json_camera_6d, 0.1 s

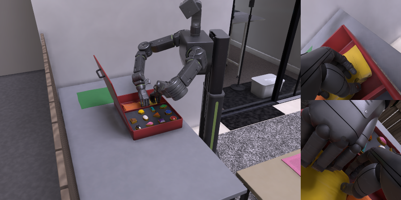R -29 40 1739, 2 87 49, 39 44 -81, 16, tips 13 25 104, 17 54 106, 3 52 105, -11 54 102, -23 56 92. L 48 18 1763, 2 86 51, 39 47 -79, 17, tips 12 -25 105, 18 -54 105, 3 -54 105, -11 -54 102, -23 -55 92. Base. Camera 951, -2 -86 -51
{"right": {"position": [-0.029, 0.040, 1.739], "rotation": [0.922, -0.206, 0.329, 0.388, 0.442, -0.809], "gripper": 0.016, "thumb": [0.013, 0.025, 0.104], "index": [0.017, 0.054, 0.106], "middle": [0.003, 0.052, 0.105], "ring": [-0.011, 0.054, 0.102], "little": [-0.023, 0.056, 0.092]}, "left": {"position": [0.048, 0.018, 1.763], "rotation": [0.921, -0.213, 0.326, 0.389, 0.466, -0.795], "gripper": 0.017, "thumb": [0.012, -0.025, 0.105], "index": [0.018, -0.054, 0.105], "middle": [0.003, -0.054, 0.105], "ring": [-0.011, -0.054, 0.102], "little": [-0.023, -0.055, 0.092]}, "base": [0.000, 0.000, 0.000]}

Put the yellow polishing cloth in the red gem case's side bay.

{"right": {"position": [-0.029, 0.028, 1.730], "rotation": [0.921, -0.205, 0.330, 0.388, 0.441, -0.809], "gripper": 0.017, "thumb": [0.012, 0.024, 0.105], "index": [0.017, 0.053, 0.106], "middle": [0.003, 0.054, 0.106], "ring": [-0.011, 0.054, 0.102], "little": [-0.023, 0.056, 0.092]}, "left": {"position": [0.048, 0.007, 1.756], "rotation": [0.921, -0.214, 0.326, 0.390, 0.464, -0.795], "gripper": 0.017, "thumb": [0.012, -0.025, 0.105], "index": [0.018, -0.054, 0.105], "middle": [0.003, -0.055, 0.105], "ring": [-0.011, -0.054, 0.102], "little": [-0.023, -0.055, 0.092]}, "base": [0.000, 0.000, 0.000]}
